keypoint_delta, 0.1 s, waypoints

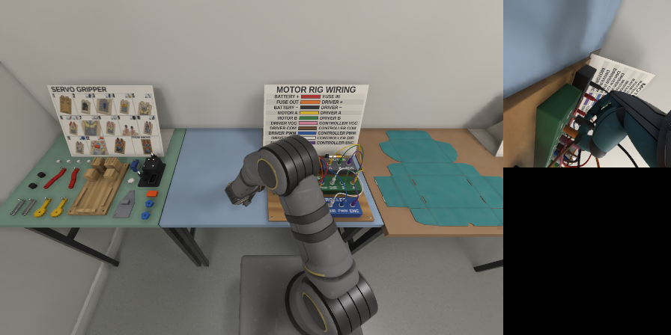R 122 630 442, 92 39 3, -1 -4 100, 2, tips 15 27 91, 16 46 92, 6 38 52. Base. Head 0 52. Camera 701, 0 79 62, 100 0 0

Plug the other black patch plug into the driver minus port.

R506494500487528504486528495t503513493i503488492m500500501 B499500500 E499500
